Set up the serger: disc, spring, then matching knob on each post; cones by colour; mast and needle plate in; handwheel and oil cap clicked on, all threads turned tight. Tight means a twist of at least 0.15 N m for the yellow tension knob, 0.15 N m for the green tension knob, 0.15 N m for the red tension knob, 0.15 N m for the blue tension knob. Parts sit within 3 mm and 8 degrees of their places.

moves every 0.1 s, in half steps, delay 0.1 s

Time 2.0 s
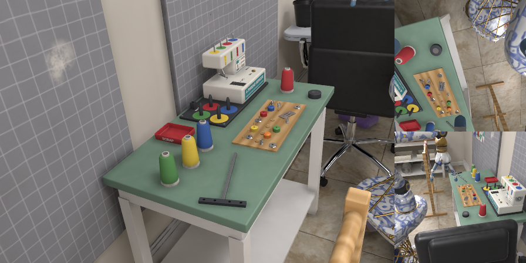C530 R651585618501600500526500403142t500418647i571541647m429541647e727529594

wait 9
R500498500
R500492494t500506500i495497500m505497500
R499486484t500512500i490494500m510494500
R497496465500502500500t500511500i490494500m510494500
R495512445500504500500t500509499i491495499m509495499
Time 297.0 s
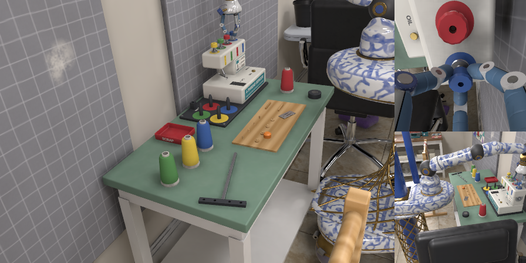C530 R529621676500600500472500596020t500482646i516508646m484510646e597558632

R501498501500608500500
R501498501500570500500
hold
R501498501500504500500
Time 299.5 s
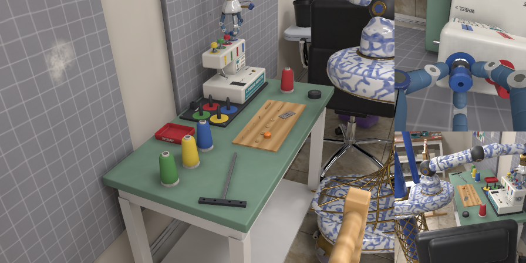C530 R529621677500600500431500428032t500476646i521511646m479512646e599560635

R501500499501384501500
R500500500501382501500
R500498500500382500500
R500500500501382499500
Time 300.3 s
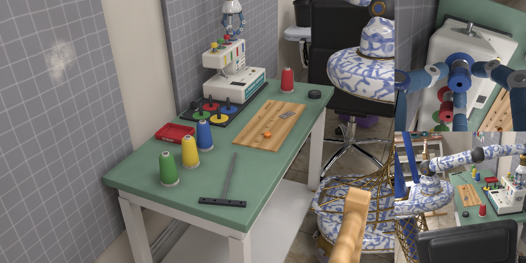C530 R529621677500600500572500431032t500476646i521511646m479512646e599561636

hold
R501500501500504500500t500501501i498500501m502498500
R500500500500506500500t500504501i496499501m504497500
R500500500500514500500i496498500m505497500
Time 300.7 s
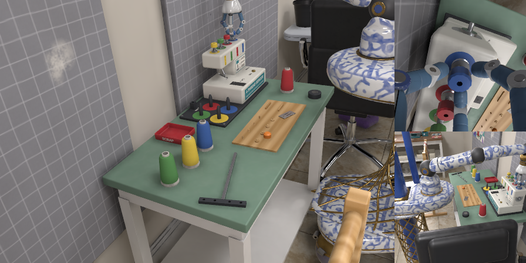C530 R529621676500600500573500432032t500476646i521512646m479512647e599562636

R500498500500530500500t500506500i495497500m505497500
R500498500500564500500t500506500i495497500m505497500
R500500500500596500500t500505498i494497497m506496497
R500500500500612500500t500513493i483491490m517489490
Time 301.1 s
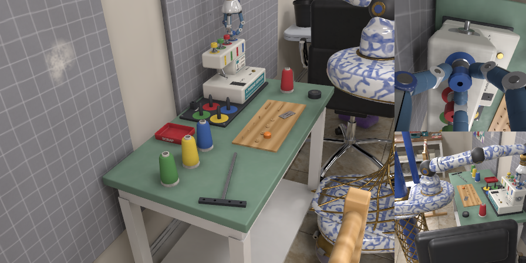C530 R529621676500600500555500416024t500481648i518510648m483511648e599561636

R500500500500616500500t500521487i474486481m526483481
R501500501500616500500t500523487i471484480m528482479
R503498500497616500500
R500498500497616500500m526481480e501502499
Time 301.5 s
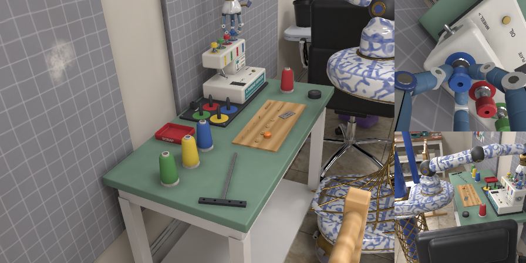C530 R529621676500600501476501403020t500482646i516509646m485511646e599560635

R500498500500616500500i473484481
R501498501500616500500
R501498501500616500500
R501498501497616500500
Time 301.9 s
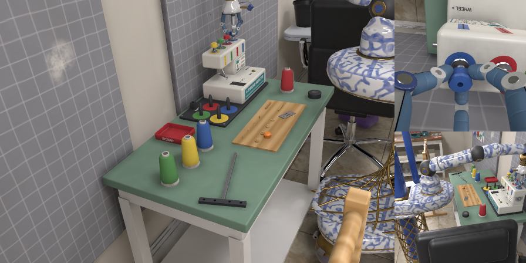C530 R529621676500600500412500453020t500482646i516509646m485511646e598559635

R503498500499616501500
R503498500500616500500
R501498501499616499500
R501498501499616499500m525480480
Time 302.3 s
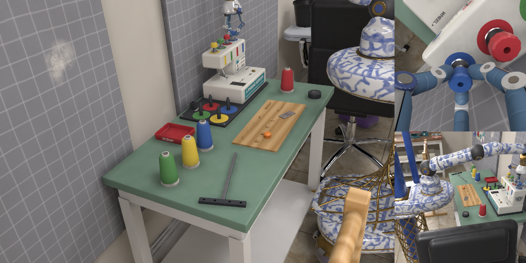C530 R529621676500600500406500534020t500483646i516509646m486511646e598557634

R501498501500616500500e501500499
R503498500500616500500
R503498500499616501500
R501498501500616500500i472485481
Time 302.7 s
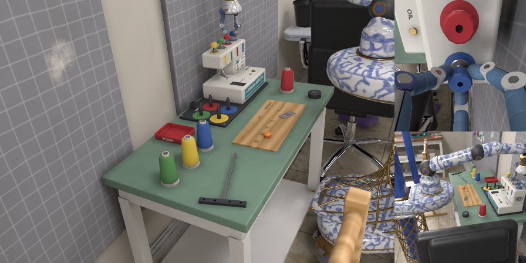C530 R529621676500600500462500593020t500482646i516509646m486510646e597558633

R501498501500608500500
R501498501500570500500
Rm524480481
hold
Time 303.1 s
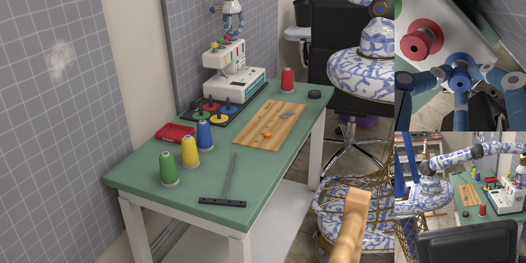C530 R529621676500600500532500595020t500482646i516509646m485510646e596557632

hold
R501498499500502500500t500512495i485492492m513489492
Rt500501500i500500501m501500500
R501498499500494500500t500499500i501500500m499501500
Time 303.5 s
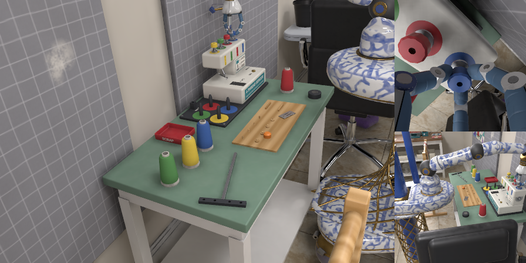C530 R529621676500600500534500594020t500482646i516509646m485510646e596557632

R501498499500480500500t500499500i501501500
R501500501500442500500t500499499i501501499m499500499
R500500500500406500500t500498499i501501499m498501499
R500500500501386499500t500497499i502501499m497502500
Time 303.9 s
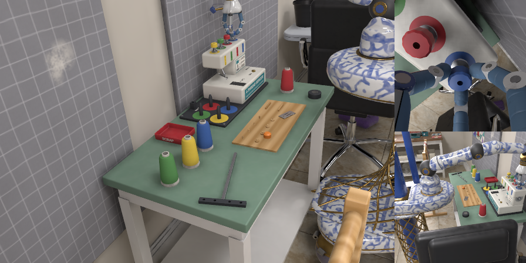C530 R529621676500600500516500599025t500479647i518511647m484511646e597557632

R500498500501382501500
R500498500501382501500m498501500
R500500500500382500500i501500500m498500500
R501500499501382499500e504510510
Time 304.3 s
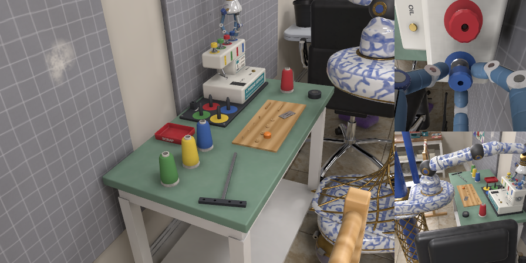C530 R529621677499600500438500578031t500476646i520512646m481513646e597557633

R500500500500382500500t500500501m499500501
R500500500500384500500
R499500499500384500500
R499500499501382501500i501501501
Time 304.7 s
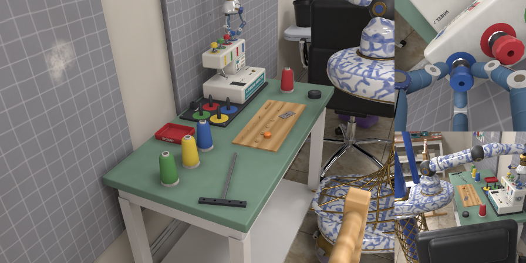C530 R529621677500600500400500505032t500476647i520512646m479513647e598559634

R501500501501382501500
R501498501503382500500
R500498500501382499500
R500498497500382500500
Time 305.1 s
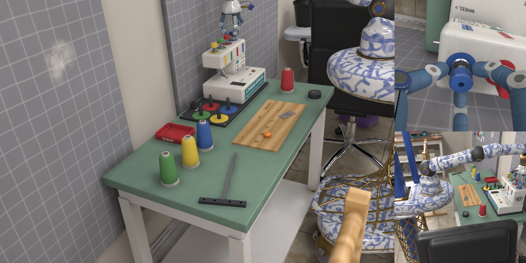C530 R529621677500600500431500428033t500476647i521513647m479513647e599559635

R499500499500382500500
R500500500501382501500e504508510
R500500500501382501500
R501500501501384501500
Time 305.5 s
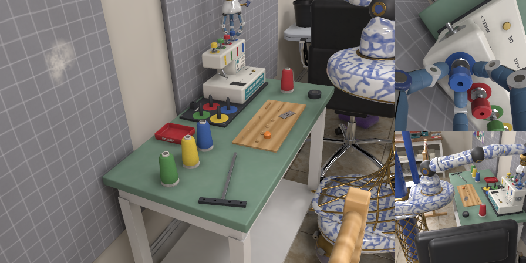C530 R529621676500600500509500400033t500476647i521513647m479513647e599561636

R500500500501392499500
R499500499501430499500m499500500
R499500499500472500500
hold
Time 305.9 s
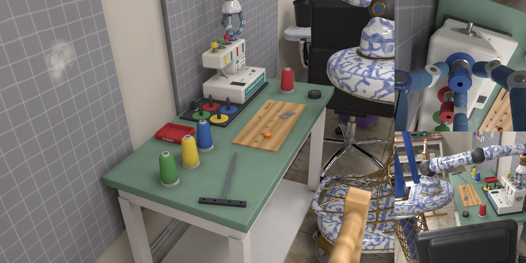C530 R528621676500600500572500431033t500476647i521513647m479512647e599562636

hold
R500500500500502500500t500504500i497498500m503498500
R501500499500506500500t500506500i495497500m505497500
R501498499500514500500t500506500i495497500
